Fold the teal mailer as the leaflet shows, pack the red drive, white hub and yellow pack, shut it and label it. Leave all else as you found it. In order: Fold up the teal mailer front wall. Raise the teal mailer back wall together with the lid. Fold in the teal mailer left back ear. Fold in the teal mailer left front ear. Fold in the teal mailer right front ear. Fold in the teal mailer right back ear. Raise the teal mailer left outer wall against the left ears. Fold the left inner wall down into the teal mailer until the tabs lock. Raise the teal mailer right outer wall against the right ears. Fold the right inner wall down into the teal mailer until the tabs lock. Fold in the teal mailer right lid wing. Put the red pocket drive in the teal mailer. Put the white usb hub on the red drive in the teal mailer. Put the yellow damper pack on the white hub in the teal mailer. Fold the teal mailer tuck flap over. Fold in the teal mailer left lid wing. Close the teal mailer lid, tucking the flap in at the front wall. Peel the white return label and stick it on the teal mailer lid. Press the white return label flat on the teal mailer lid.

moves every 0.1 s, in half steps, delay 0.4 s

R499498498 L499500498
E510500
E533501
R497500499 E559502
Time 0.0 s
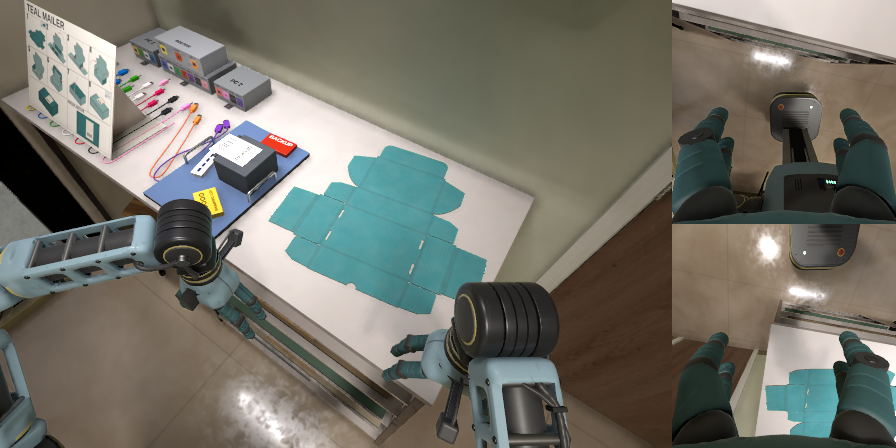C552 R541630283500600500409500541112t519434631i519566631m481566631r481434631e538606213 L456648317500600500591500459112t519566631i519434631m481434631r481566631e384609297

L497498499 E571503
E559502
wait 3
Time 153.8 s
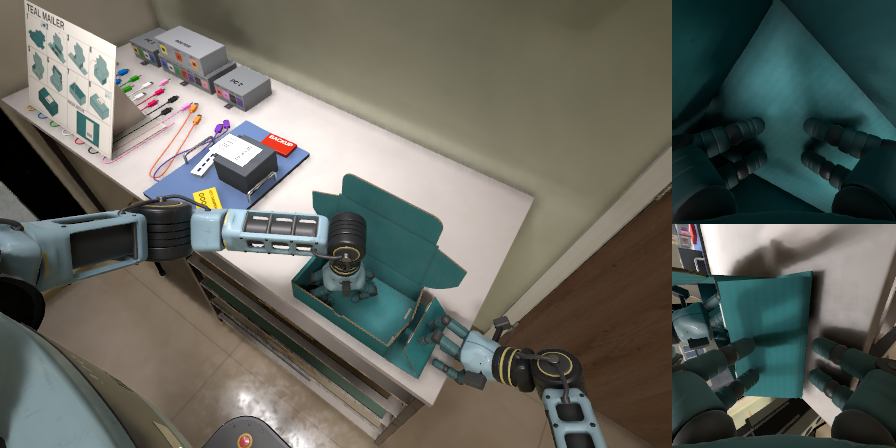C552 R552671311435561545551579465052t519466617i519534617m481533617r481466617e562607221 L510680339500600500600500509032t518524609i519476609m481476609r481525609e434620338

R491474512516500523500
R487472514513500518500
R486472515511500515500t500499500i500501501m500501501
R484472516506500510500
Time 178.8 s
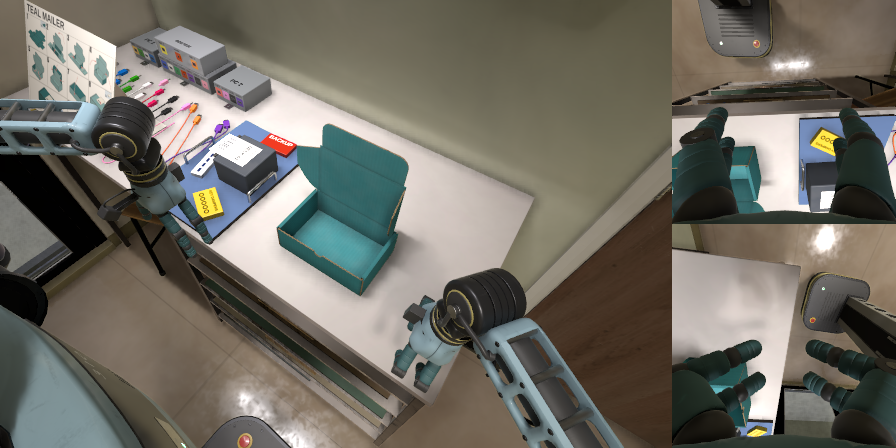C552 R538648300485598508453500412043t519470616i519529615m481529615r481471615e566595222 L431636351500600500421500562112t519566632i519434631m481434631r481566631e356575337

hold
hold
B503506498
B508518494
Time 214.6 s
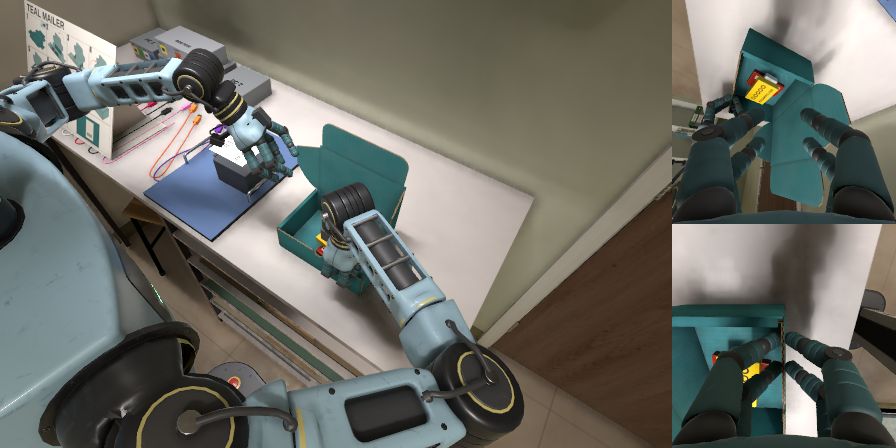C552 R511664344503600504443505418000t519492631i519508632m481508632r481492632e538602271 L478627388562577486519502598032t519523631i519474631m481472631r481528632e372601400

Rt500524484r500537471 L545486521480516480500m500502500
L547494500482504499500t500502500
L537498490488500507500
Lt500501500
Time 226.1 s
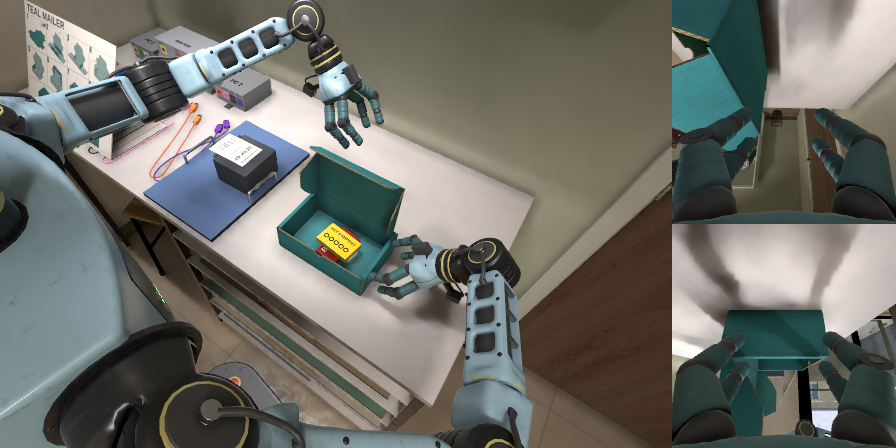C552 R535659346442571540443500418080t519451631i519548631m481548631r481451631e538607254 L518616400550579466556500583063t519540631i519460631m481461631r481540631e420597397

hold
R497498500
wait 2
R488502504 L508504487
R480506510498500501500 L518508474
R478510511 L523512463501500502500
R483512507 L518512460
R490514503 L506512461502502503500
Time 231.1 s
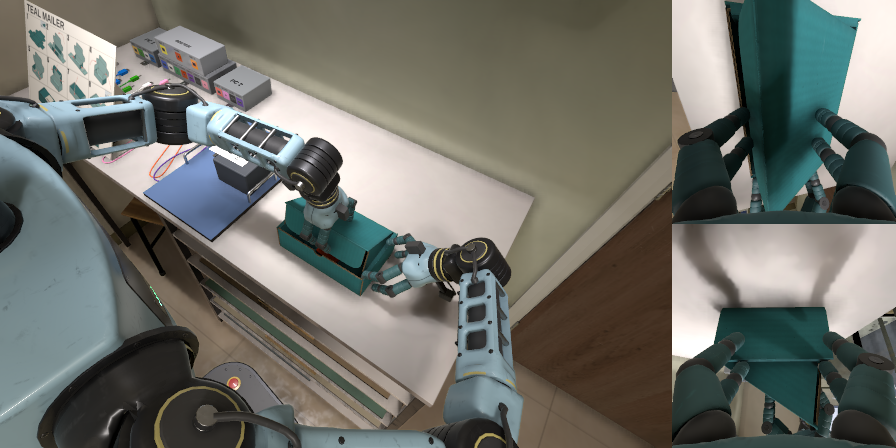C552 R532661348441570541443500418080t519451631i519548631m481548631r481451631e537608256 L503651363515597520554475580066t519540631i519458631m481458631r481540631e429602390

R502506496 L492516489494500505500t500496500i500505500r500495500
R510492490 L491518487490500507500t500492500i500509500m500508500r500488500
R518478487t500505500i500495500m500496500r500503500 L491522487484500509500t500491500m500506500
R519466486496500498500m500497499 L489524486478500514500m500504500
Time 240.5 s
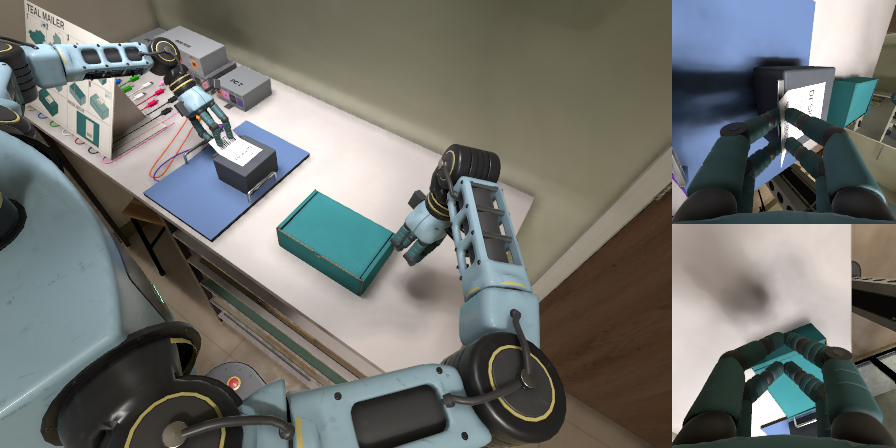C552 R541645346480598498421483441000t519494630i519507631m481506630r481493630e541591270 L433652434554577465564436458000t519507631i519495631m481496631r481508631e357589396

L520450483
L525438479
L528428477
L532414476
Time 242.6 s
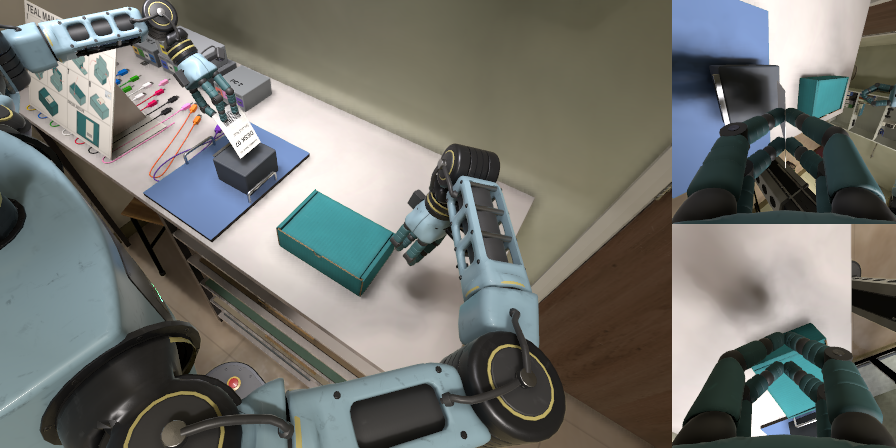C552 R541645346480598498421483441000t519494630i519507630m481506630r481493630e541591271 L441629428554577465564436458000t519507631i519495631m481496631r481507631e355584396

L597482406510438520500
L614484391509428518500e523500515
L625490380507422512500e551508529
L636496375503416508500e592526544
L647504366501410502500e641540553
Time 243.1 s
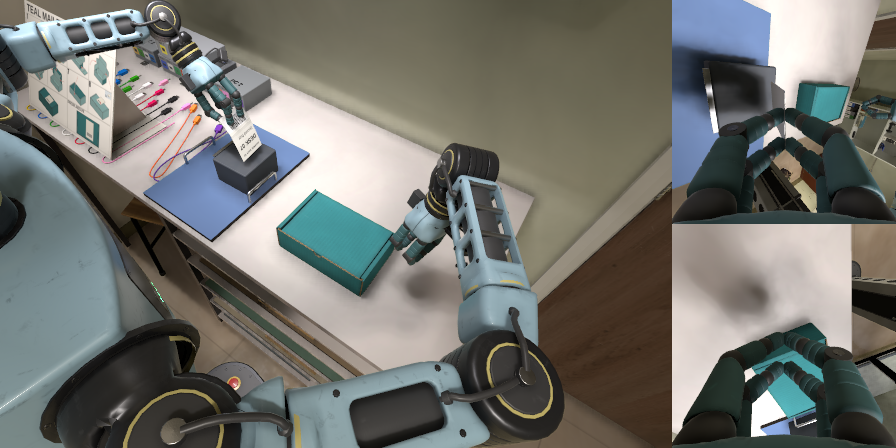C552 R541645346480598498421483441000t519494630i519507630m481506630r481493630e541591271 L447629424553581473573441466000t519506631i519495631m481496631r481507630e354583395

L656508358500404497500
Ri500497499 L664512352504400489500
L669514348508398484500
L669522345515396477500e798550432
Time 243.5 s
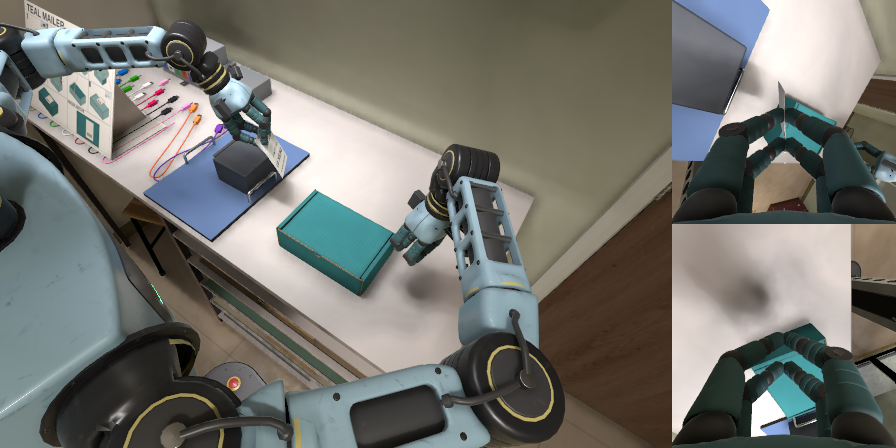C552 R541645346480598498421483441000t519494630i519507630m481506630r481493630e541591271 L467628405551586499586449498000t519506631i519495631m481496631r481507630e361584399

L660528347520400473500e787510390
L617534376519424476500e717486390
L564540415515452484500e633476417
R494496505500498500500 L520550456508476491500e563484454
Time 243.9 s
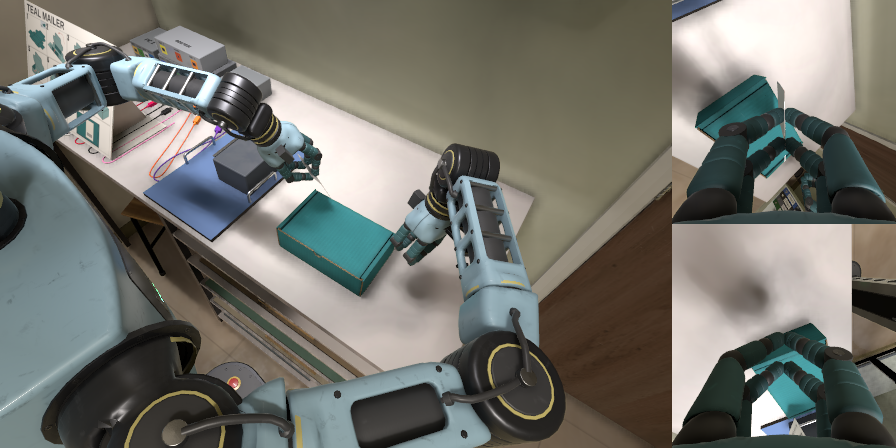C552 R541645346480598498421483441000t519494630i519507631m481506630r481493630e541591271 L494631383546584528573446542000t519506631i519495631m481496631r481507630e396593405

R488496514500494497500r500504499 L495560479e526486481
R486498525500490497500 L484562485e514490489
R487498532502486496500 L481558477e512500489
R484498539503480498500 L481550474e510500490
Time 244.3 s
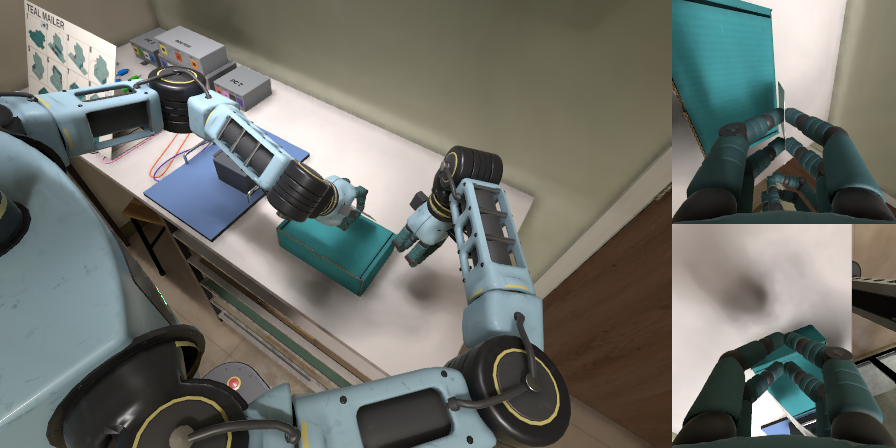C552 R542645345480598499421483441000t519494630i519507631m481506630r481493630e541591270 L513636365539575554545434560000t519506631i519495631m481496631r481507630e434594389

R480498544503476498500 L481542474e511492492
R475498553505472496500 L482536479
R472498560504470495500 L484530485
R470498564505470494500 L487526490
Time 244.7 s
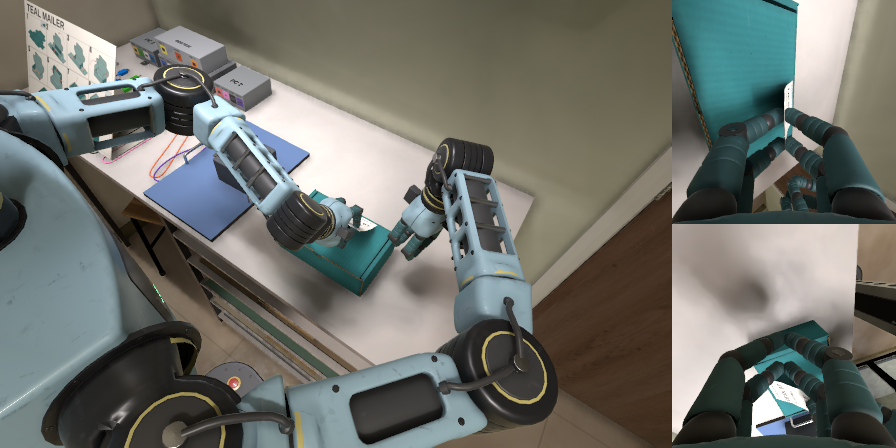C552 R540645349481598498425484436000t519494630i519507631m481506631r481493631e541590274 L511646361538574555542433561000t519506631i519495631m481496631r481507630e438592386

R474496562505470494500 L491522492
R479496543505478496500
R488498524
hold
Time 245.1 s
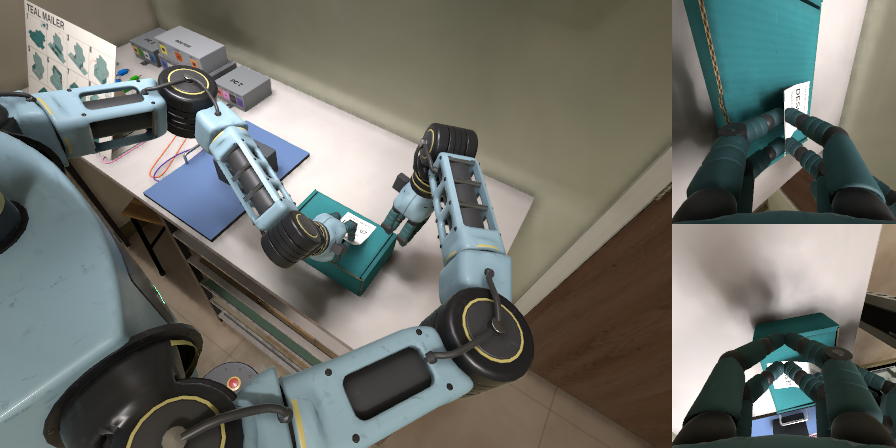C552 R537644358483599497435486425000t519494630i519507631m481506631r481493631e538590282 L508652358538574555542433561000t519506631i519495631m481496631r481507630e440592384

hold
hold
hold
hold
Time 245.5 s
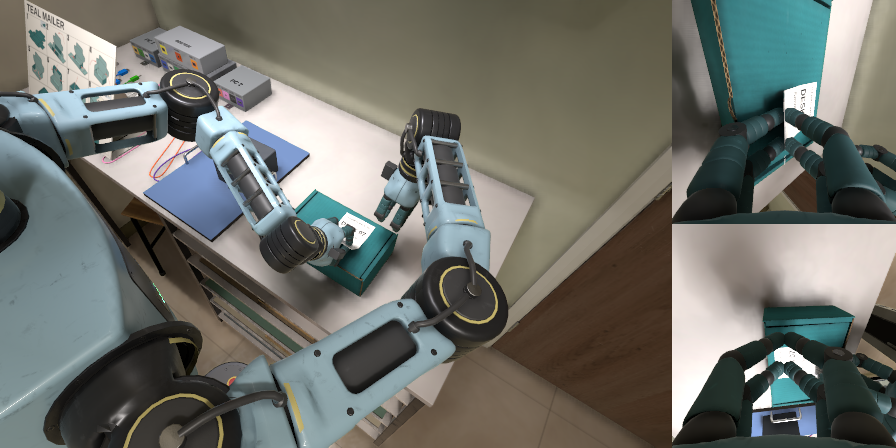C552 R534644365485599497444489418000t519494630i519507631m481506631r481493631e534589290 L508654357538574555543433561000t519506631i519495631m481496631r481507630e440594384

L496500501
hold
R496498498
L496498501
hold
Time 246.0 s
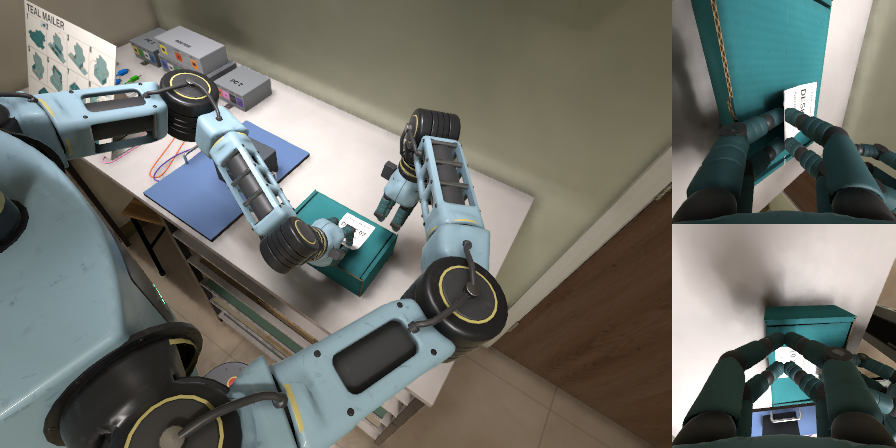C552 R534644365485599497444489418000t519494630i519507631m481506631r481493631e533589290 L508654357538574555543433561000t519506631i519495631m481496631r481507630e440594384

hold
hold
R462512523489500498500
R427524546476498498500
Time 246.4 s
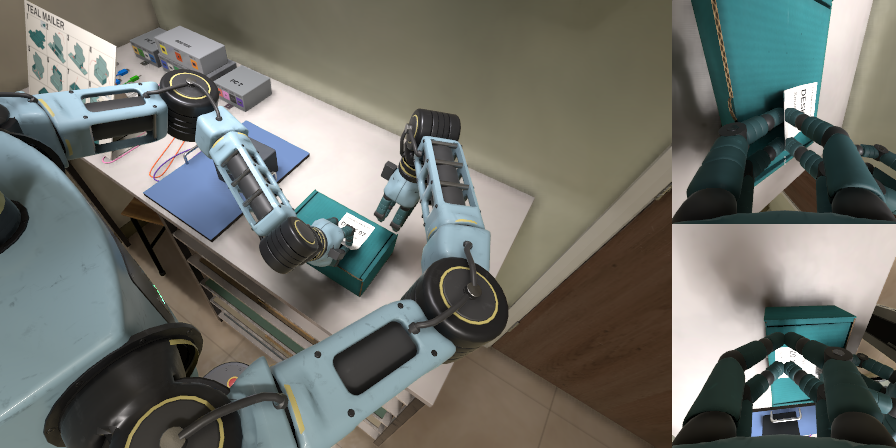C552 R534644365485599497444489418000t519494630i519507631m481506631r481493631e533589290 L508654357538574555543433561000t519506631i519495631m481496631r481507630e440594384

R407534556470498497500i500496498
R412538552473498497500
R438538531483498497500
R464538512
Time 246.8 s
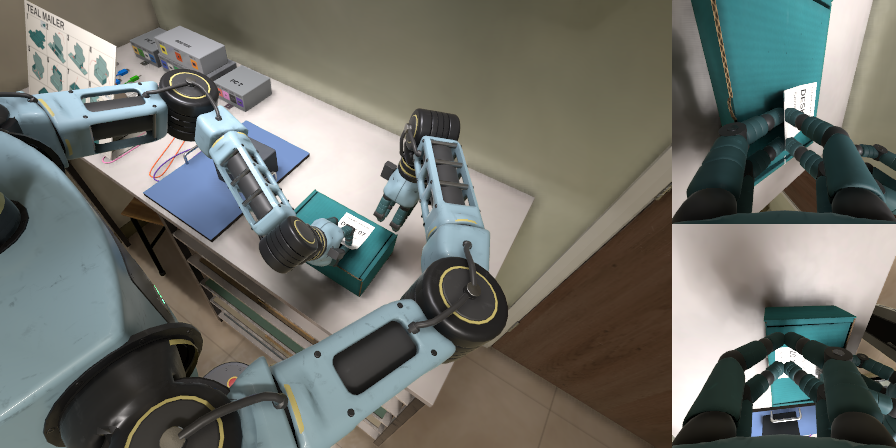C552 R533645366485599496444489418000t519494630i519507631m481506631r481493631e533589291 L508654357538574555543433561000t519506631i519495631m481496631r481507630e440593384

R485540496
R494540492
R495534494
R495526494
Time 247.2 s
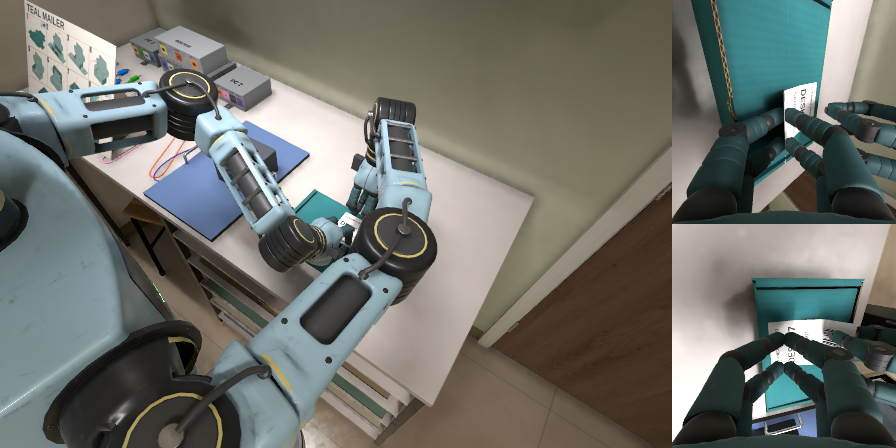C552 R520651374486597481445476420000t519494630i519507630m481506631r481493631e517590308 L507654358538574555543433561000t519506631i519495631m481496631r481507630e440593384

R495520494t500506497i500489495m500490495r500509495
Rt500516492i500474485m500475485r500523487 L500498500502500499500t500493496i500509496m500508496r500491495
Rt500524485i500463472m500464472r500533475 L501496502505500496500t500498499i500503499m500503499r500497499e505494496
Rt500523485i500462471m500463471r500533475 L502494503508500494500t500501500i500499500m500499500r500501500e508484497
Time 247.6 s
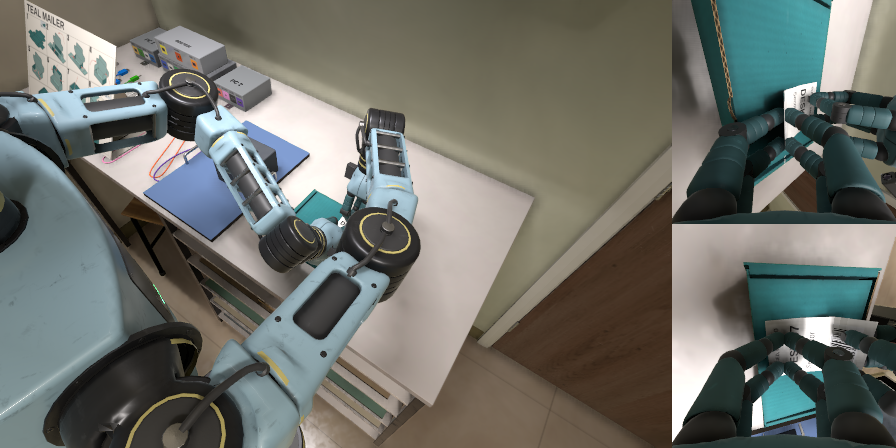C552 R518657374487597480445476420000t519495630i519507630m481507631r481494630e515593310 L507654358538574555543433561000t519506631i519495631m481496631r481507630e440593384

L502494503510500493500t500503500i500497500m500497500r500503500e511478494
Rt500522486 L502494503510500493500t500505500i500495500m500495500r500505500
Rt500523486 L502492503510500493500t500517500i500482500m500480500r500517500e514478489
L501492502510500493500t500517500i500480499m500476499e514476489
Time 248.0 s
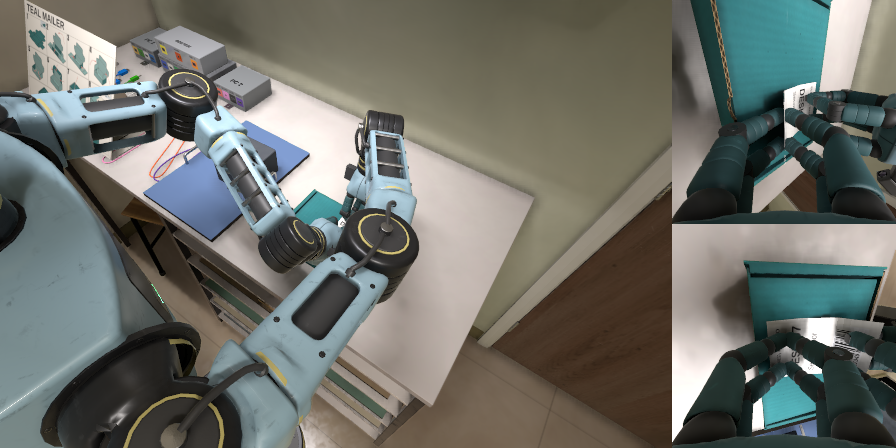C552 R518658374487597481445477420000t519498628i519507630m481507631r481497628e515593310 L507654358538574556542432560000t519507631i519494631m481495631r481508630e440593384

Ri500461471 L501492502510500493500t500513500i500485499m500476498r500512500e514474489
Ri500461470 L501492502510500493500t500505500i500493500m500482498e511478492
Lr500502500e508482494
hold
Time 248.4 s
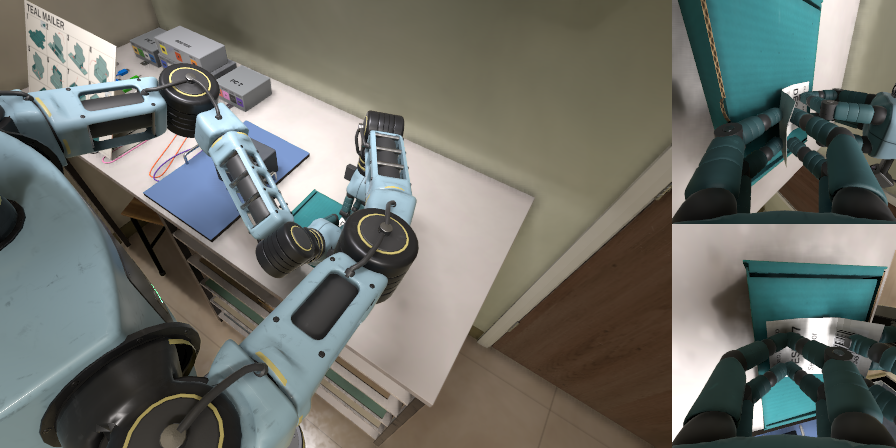C552 R518658374487597481445476420000t519498628i519507630m481506630r481498628e515593310 L508653358541569560539428557008t519513631i519489631m481490631r481513631e442590383

Li500501500m500497500
Lm500499500
Lm500507501
Lm500509501
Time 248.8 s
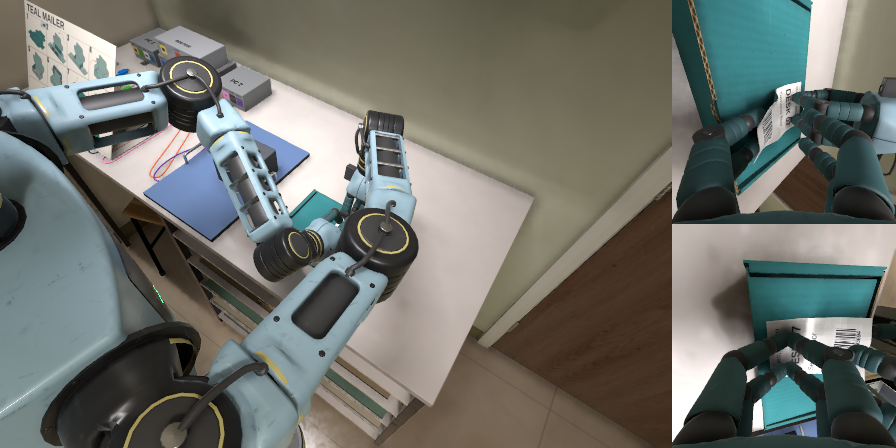C552 R518658374487597480445476420000t519499628i519507631m481506631r481498628e515593310 L508652359544564563536423552036t519526631i519474631m481468630r481525631e444586381

L498498497
L495498494m500505501
L493498490
L491498484
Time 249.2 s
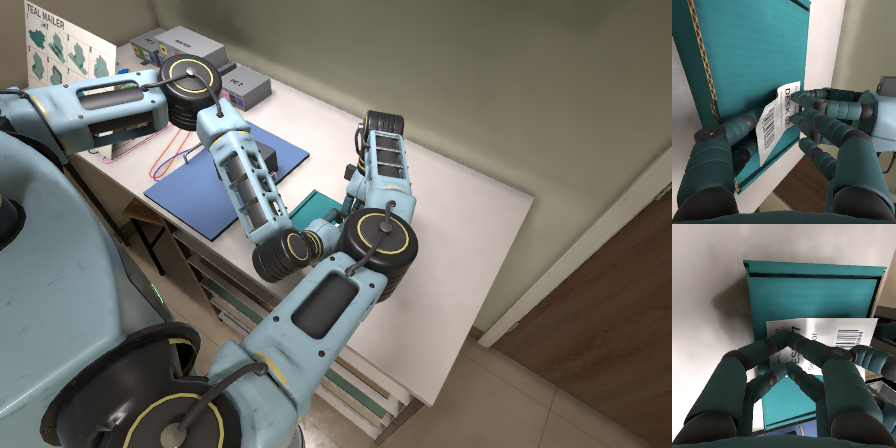C552 R518658374487597480445476420000t519499628i519507631m481506631r481498628e515593310 L508652359544564563536423552035t519526631i519474631m481466630r481525631e444586381

L490498483i500500499
L487498480
L486498478i500499499
L486498478i500498499e507494492
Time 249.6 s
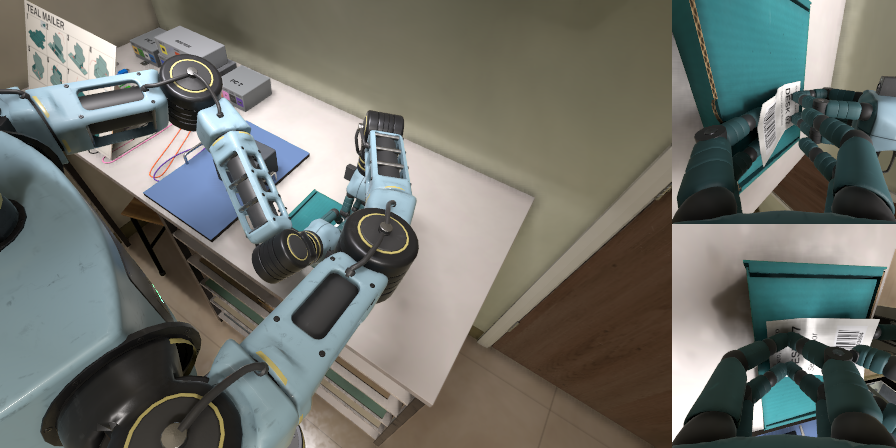C552 R518658374487597480445476420000t519499628i519507631m481507631r481498628e515593310 L508652359544563563536423552034t519526631i519475631m481474631r481525631e444586381

L483498477e512488486
L480496473e514482485
L470496463e512488486
L465494459e514488482
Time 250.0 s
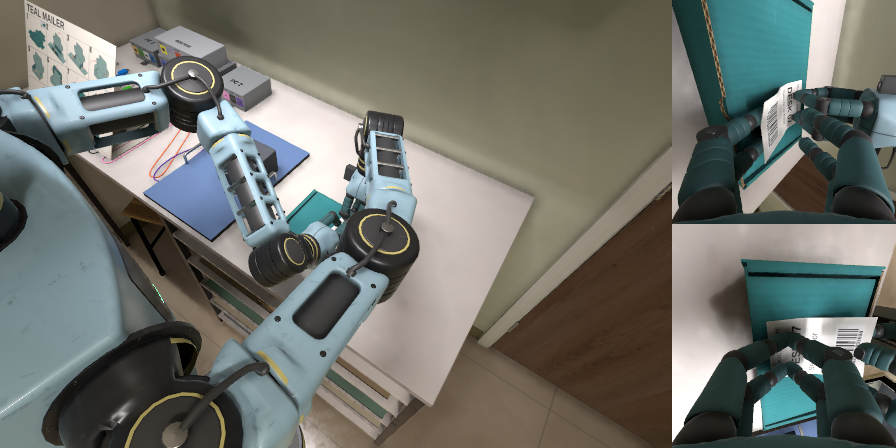C552 R518658374486597480446476420000t519499628i519508631m481507631r481498628e515593309 L507652357544563564536422552033t519526631i519476632m481474631r481525631e444586380

R500508497 L464492465t500511500i500488500m500489500r500512500e510486487
R499500498 L466490478500500503500
R498490497503500498500 L465488496496502505500t500510500
R495480496506500495500 L462486516493502508500
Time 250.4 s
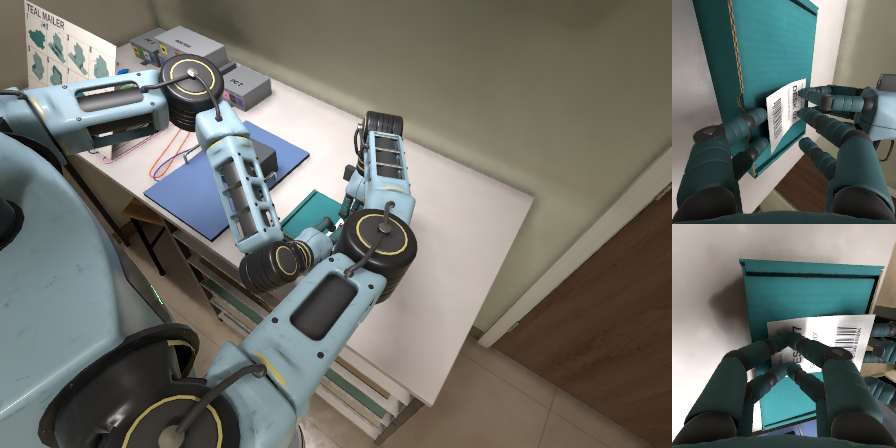C552 R518658374487597480445476420000t519499628i519508631m481507631r481498628e515593310 L504652353544563563536423552035t519526631i519475631m481474631r481525631e446584378

R485474483514500489500 L453484530486504511500i500498500
R472476461524500482500t500523485 L444482539482504516500
R461488444530500480500 L433480547477506519500
R461506444527500483500 L421478558472508526500
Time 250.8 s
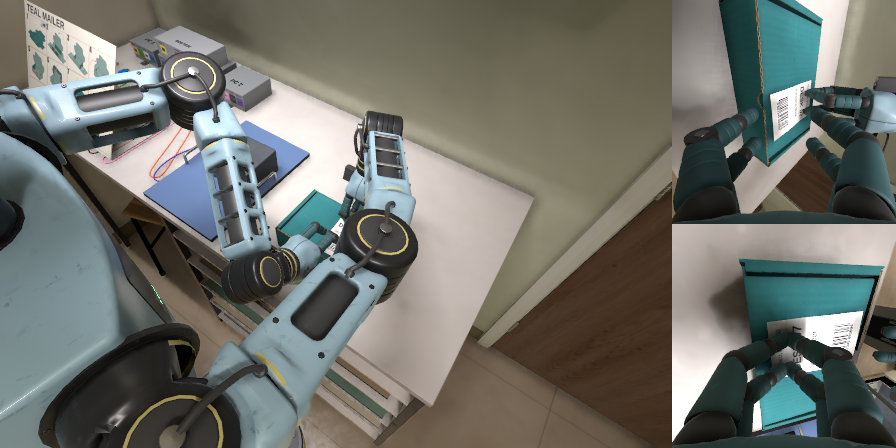C552 R518658374487597480445476420000t519499629i519508631m481507631r481498628e515593309 L499650349544564563537423552054t519535631i519465631m481465631r481535631e447582377

R471520457520500490500 L411476571466510528500e360456593
R482528479 L399474585461512534500e324454592
R491528492503500498500t500521486i500462472m500465473r500530477 L388472598456512538500e295460576
Rt500516490i500469480m500472481r500522484 L378470605451514541500e276474553
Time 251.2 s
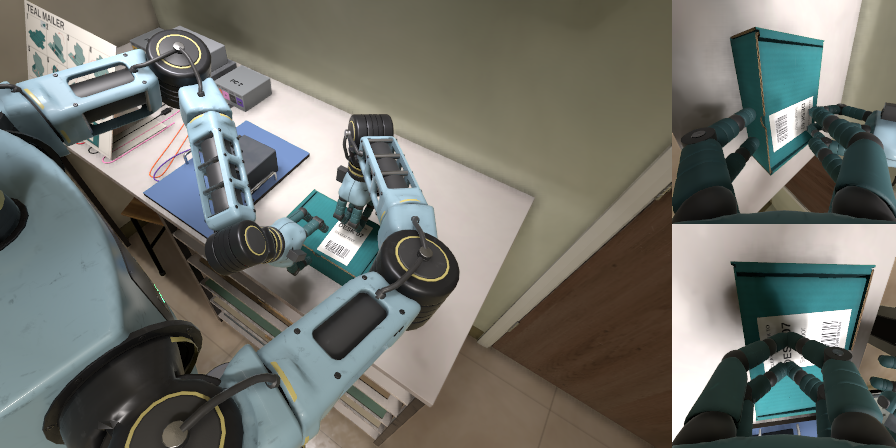C552 R515654370495599491444490418000t519498629i519507631m481507631r481498628e527593299 L490648354540573555544432558058t519537631i519463631m481464631r481537631e439578387

R496508498t500510494i500478487m500481488r500514491 L388472595453512537500e299488527
R498496497t500503498i500488494m500491495r500505497 L426482565466508525500
R495484494t500498500i500497498m500499499r500497500 L464490532
R490478483m500500499 L490496510494502505500
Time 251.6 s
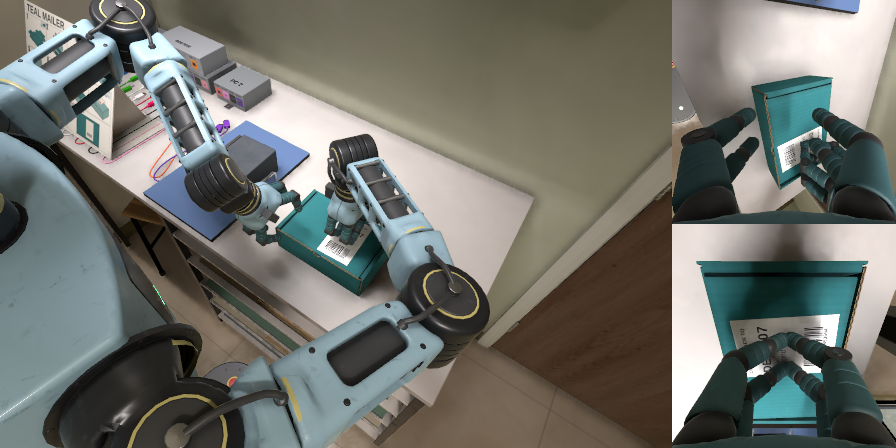C552 R512657365500600500444500417000t519498629i519507631m481507631r481498628e531595292 L475644367529589537559454566058t519537631i519463631m481463631r481537631e413571402

R482478469r500498500
R473486453i500497499
R469498451
R474516462t500497501i500501501m500502502r500497502
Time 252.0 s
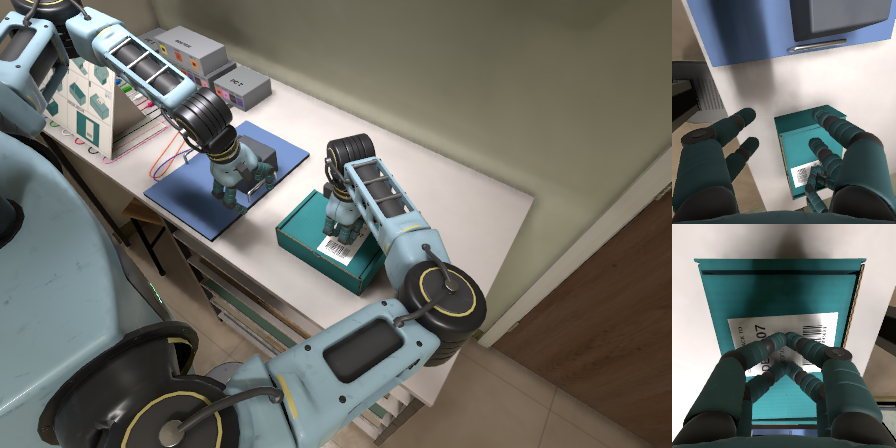C552 R511657365501600499444500417000t519495630i519507631m481507630r481495629e531594292 L460641379516598516568478570058t519537631i519463631m481463631r481537631e387570406

R482528476
R493530488t500498501m500501502r500498502
R498524494i500499500m500498501r500500501
Rt500501500i500498500m500497500r500502500
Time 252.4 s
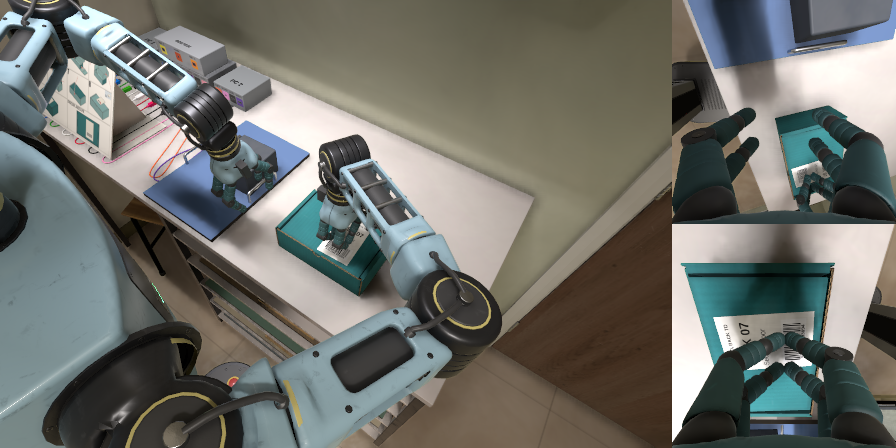C552 R507655359501600500444500417000t519494630i519508631m481507630r481493629e534594288 L460641379515598515568479570058t519537631i519463631m481463631r481537631e386570406

R500504497t500500501m500497500
R500482497t500506497i500489494m500489494r500510495
R502460499t500506496i500488493m500488493r500511494
R503442498t500496499i500501498m500501498r500499498
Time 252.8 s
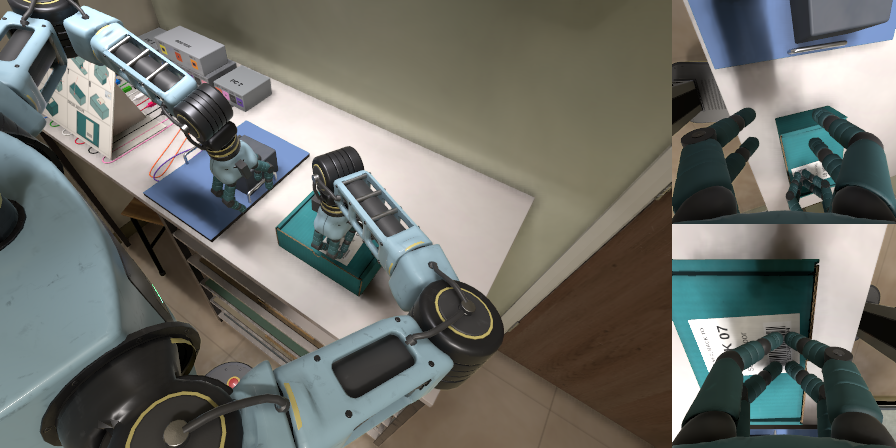C552 R505658357501600500444500417000t519492631i519508631m481509631r481490631e534595286 L460641379515598515568479570058t519537631i519463631m481463631r481537631e386570406

R506438491500502500500t500482501i500519501m500519501r500483501
R515442479500504500500t500477502i500527502m500526502r500476502
R527450470500506500500t500480501r500478502
R542456459500508500500t500490500
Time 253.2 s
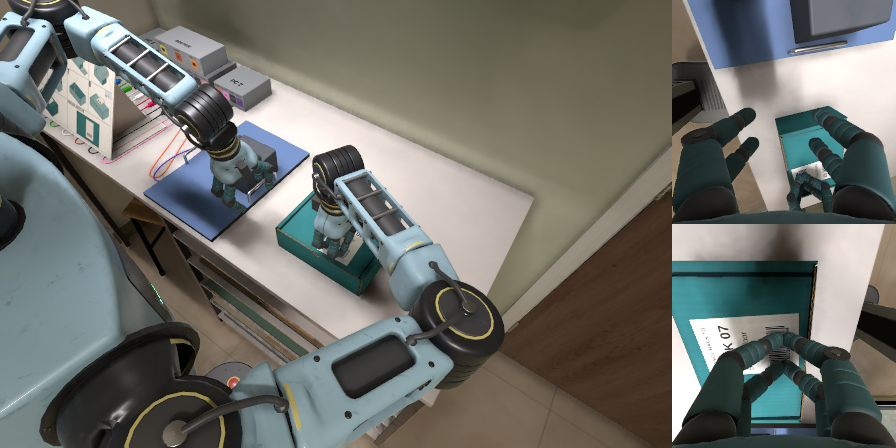C552 R506656357501600499444500417000t519493630i519505630m481505630r481493629e535595286 L460641379515598515568479570058t519537631i519463631m481463631r481537631e386570406

R556460448500512500500t500496500i500506500
R570464436500514500500 L500500497
R580470426500518500500r500499500
R588476417500520500500
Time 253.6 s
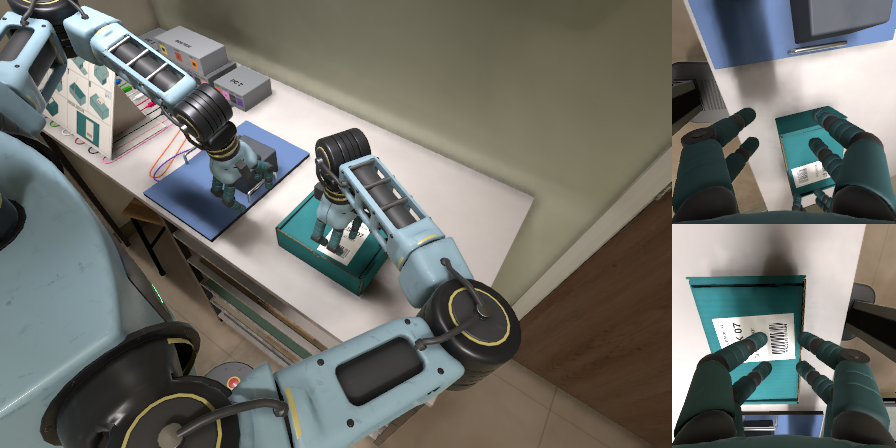C552 R508646354501600500442500418036t519472631i519525631m481525631r481475631e537591284 L460641379515598515568479570058t519537631i519463631m481463631r481537631e386570406

R583482421500518500500
R558490444
hold
R508498491497502500500
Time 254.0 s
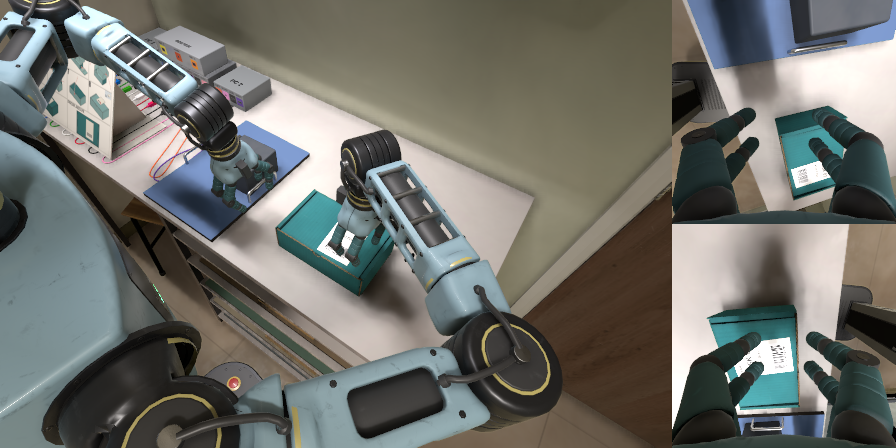C552 R518640345500600500437501423046t519469631i519531631m481531631r481469631e541588272 L460641379515598515568479570058t519537631i519463631m481463631r481537631e386570406

hold
hold
R471506521500494500500t500504500i500496500m500496500r500503500
R446514545500490500500t500505500i500495500m500495500r500505500
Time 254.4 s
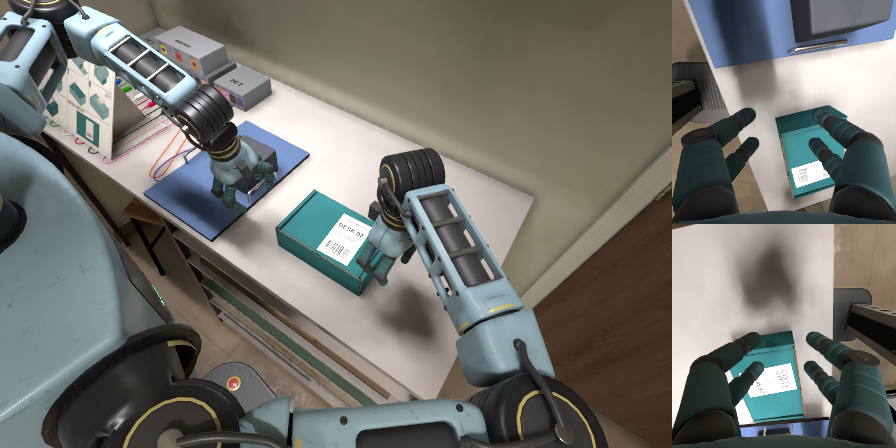C552 R529638335500600501431501428046t519469631i519531631m481531631r481469631e544587260 L460641379515598515568479570058t519537631i519463631m481463631r481537631e386570406

R428520561500486500500t500505500i500495500m500494500
R424522566500484500500t500505500i500495500m500494500r500505500
R429524562500486500500t500505500i500495500m500494500r500505500
R436524555500486500500t500506500i500494500m500494500r500505500
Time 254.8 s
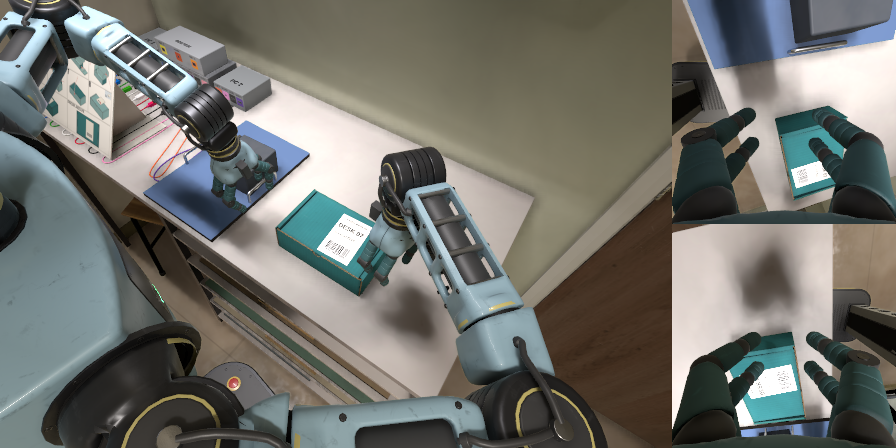C552 R529638336500600500431500428045t519469631i519531631m481531631r481469631e543587261 L460641379515598515568479570058t519537631i519463631m481463631r481537631e386570406

R444526546502488499500t500506500i500495500m500494500r500505500
R451526538503490500500t500505500i500495500m500494500r500505500
R461526531503492500500t500506500i500494500m500494500r500505500
R471528524t500506500i500495500m500494500r500505500
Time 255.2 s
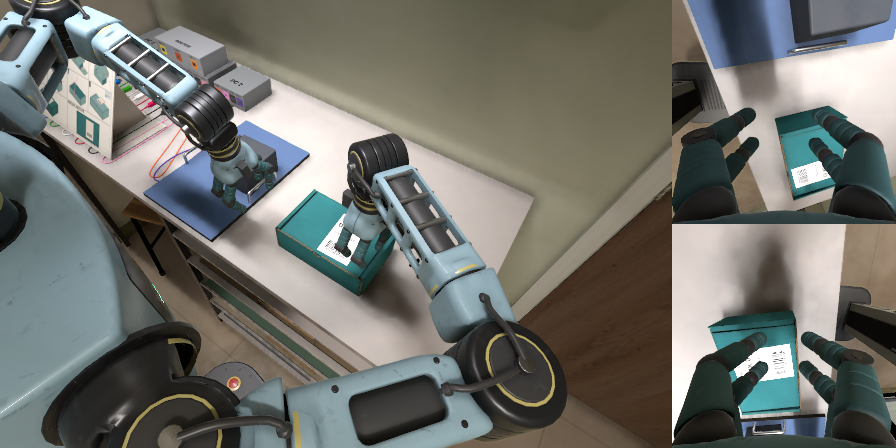C552 R517642346500600499437499422033t519476631i519525631m481524631r481475631e541589274 L460641379515598515568479570058t519537631i519463631m481463631r481537631e386570406

R481528514t500506500i500495500m500494500r500505500
R489528506500498500500t500506500i500495500m500494500r500505500
R494530502t500506500i500495500m500494500r500505500
R499532498t500506500i500495500m500494500r500505500
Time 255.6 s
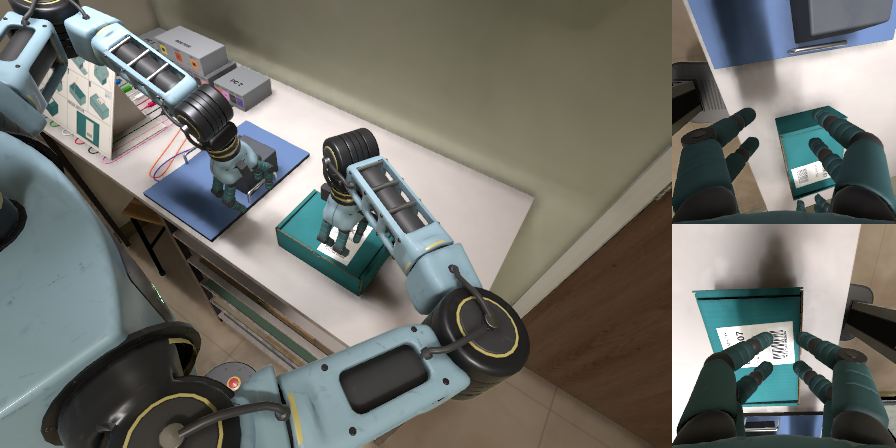C552 R509646354500600499442500419020t519482631i519519631m481517631r481480631e537591283 L460641379515598515568479570058t519537631i519463631m481463631r481537631e386570406

R500534497t500506500i500495500m500494500r500505500
R500536497t500505500i500495500m500495500r500505500
R499536498i500495500r500505500
R498534497i500495500r500505500
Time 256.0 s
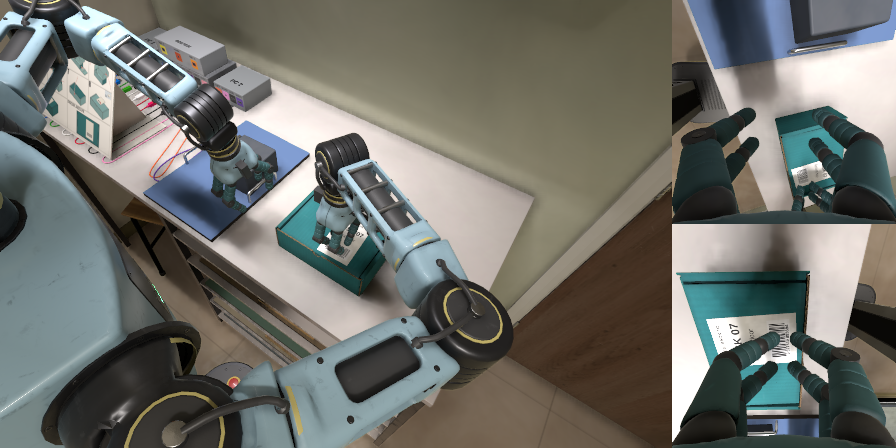C552 R506651356500600499443500418007t519489631i519513631m481511632r481486631e535593285 L460641379515598515568479570058t519537631i519463631m481463631r481537631e386570406

R498530497r500505500
R499530496t500506497i500490495m500490495r500508496
R499532496t500514492i500478487m500478487r500520489
Rt500524484i500465474m500465474r500534476
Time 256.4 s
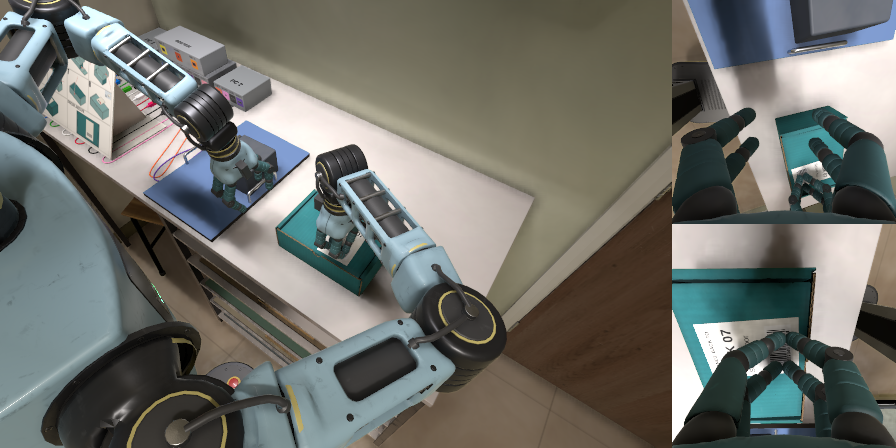C552 R507657356500600499443499418000t519495632i519509632m481505632r481491631e535596285 L460641379515598515568479570058t519537631i519463631m481463631r481537631e386570406

Rt500526482i500462470m500463470r500536472
hold
Ri500463471
hold
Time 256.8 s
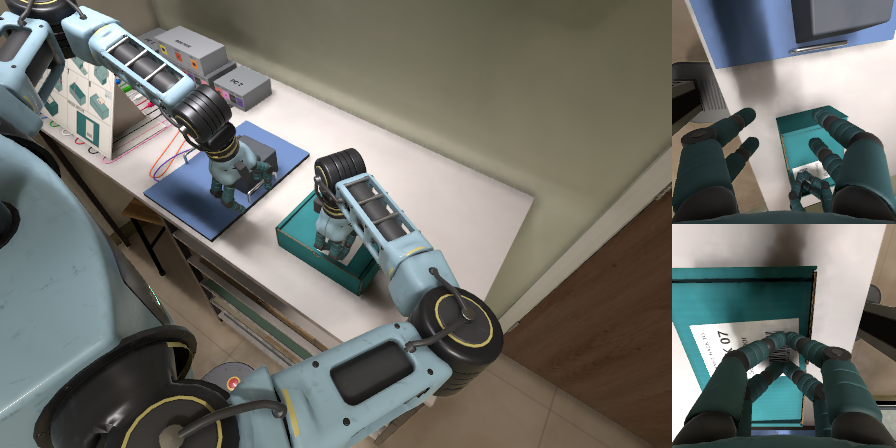C552 R506658356501600500443501418000t519496631i519507631m481504631r481493630e535596285 L460641378515598515568479570058t519537631i519463631m481463631r481537631e387570406

hold
R502510499
R503492500
R506484508
R511478519
R521478535
R529486546
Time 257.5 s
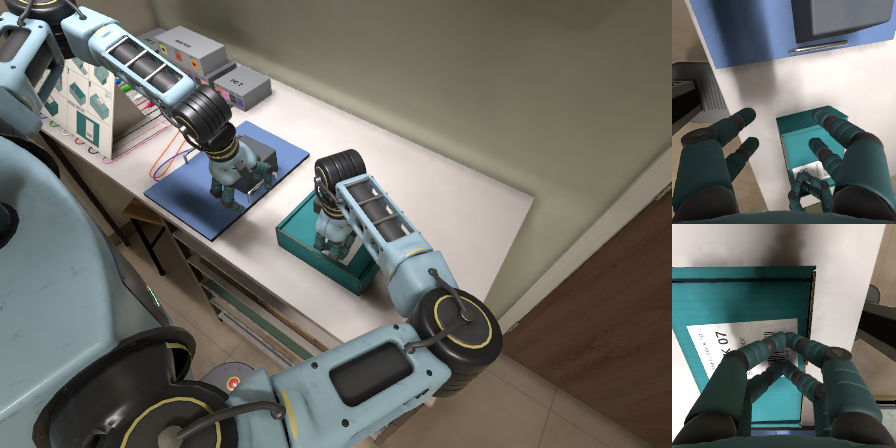C552 R506658356500600500443500418000t519497630i519506630m481503630r481494630e535597285 L460641378515598515568479570058t519537631i519463631m481463631r481537631e387570406

R526504538
R515522524
R506530508
R500530500t500522485i500466474m500467474r500532476
